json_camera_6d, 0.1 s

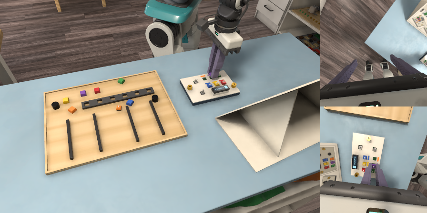R 180 -117 779, -3 65 76, -32 -73 61, 14. L 510 -468 840, -3 65 76, -41 68 -60, 128. Base. Camera 552, 3 -65 -76
{"right": {"position": [0.180, -0.117, 0.779], "rotation": [-0.949, 0.221, -0.226, -0.315, -0.727, 0.610], "gripper": 0.014}, "left": {"position": [0.510, -0.468, 0.840], "rotation": [0.910, 0.331, -0.249, -0.413, 0.683, -0.602], "gripper": 0.128}, "base": [0.000, 0.000, 0.000]}

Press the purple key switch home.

{"right": {"position": [0.180, -0.117, 0.780], "rotation": [-0.949, 0.221, -0.227, -0.315, -0.727, 0.610], "gripper": 0.008}, "left": {"position": [0.510, -0.468, 0.840], "rotation": [0.910, 0.331, -0.249, -0.413, 0.684, -0.602], "gripper": 0.128}, "base": [0.000, 0.000, 0.000]}
